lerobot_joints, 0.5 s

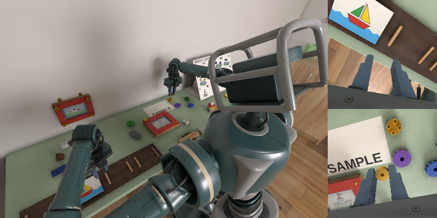R joints 90 24 -87 59 -91 92 -144, 599 -178 112, 0 0 -100, -2 -100 0, 21. L joints 114 97 -105 127 -86 100 -131, 298 404 132, -1 0 -100, 31 -95 -1, 31. Torso joints 270. Base. Camera -95 420 726, 61 -47 -64, -58 -81 5
{"right_j1.pos": 90.0, "right_j2.pos": 23.6, "right_j3.pos": -86.9, "right_j4.pos": 58.8, "right_j5.pos": -91.5, "right_j6.pos": 92.5, "right_j7.pos": -143.8, "right_grip.pos": 19, "left_j1.pos": 113.8, "left_j2.pos": 96.5, "left_j3.pos": -104.7, "left_j4.pos": 127.0, "left_j5.pos": -86.4, "left_j6.pos": 99.5, "left_j7.pos": -130.9, "left_grip.pos": 28, "t1.pos": 269.6, "forward.pos": 0.0, "left.pos": 0.0, "turn_left.pos": 0.0}

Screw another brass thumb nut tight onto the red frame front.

{"right_j1.pos": 90.1, "right_j2.pos": 23.7, "right_j3.pos": -86.9, "right_j4.pos": 59.0, "right_j5.pos": -91.5, "right_j6.pos": 92.5, "right_j7.pos": -143.8, "right_grip.pos": 17, "left_j1.pos": 113.8, "left_j2.pos": 96.6, "left_j3.pos": -104.7, "left_j4.pos": 127.1, "left_j5.pos": -86.4, "left_j6.pos": 99.5, "left_j7.pos": -130.9, "left_grip.pos": 28, "t1.pos": 269.6, "forward.pos": -23.2, "left.pos": 24.4, "turn_left.pos": 0.0}
